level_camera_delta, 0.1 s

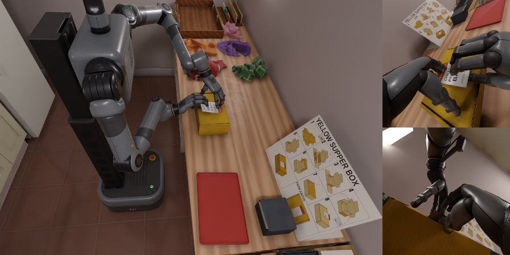R 114 813 817, 91 36 19, 37 -93 0, 23, tips 17 25 123, 25 65 124, 6 65 124, -14 65 121. L 149 827 855, -2 100 -4, -78 1 63, 96, tips 17 13 122, 29 -106 123, 6 -107 124, -18 -107 121. Base. Camera 1743, 5 78 62, 100 -6 0

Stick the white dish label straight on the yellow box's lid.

R496501500500500500503t501496500i500500500m500500500r500500500 L500505501501500502500t500500500i500501500m500498500r500501500 B500500500
